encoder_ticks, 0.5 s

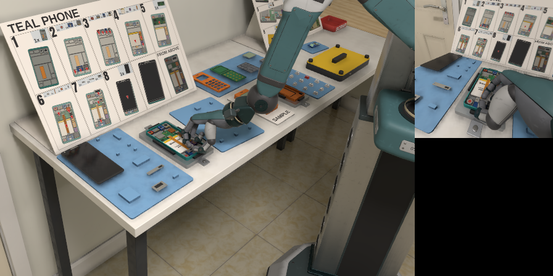R joints 84 46 122 -35 46, 155 -540 816, 47 -26 -84, -49 -87 0, 0, tips 18 34 107, 19 55 108, 7 44 68. Torso joints 628. Base. Camera 1026 -272 1507, -79 -20 -58, -29 95 7
3000,2568,3433,1650,2577,0,18,34,107,19,55,108,7,44,68,628,0,0,2048

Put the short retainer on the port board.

3000,2564,3434,1652,2577,8,18,29,107,19,59,108,7,44,68,628,0,0,2048
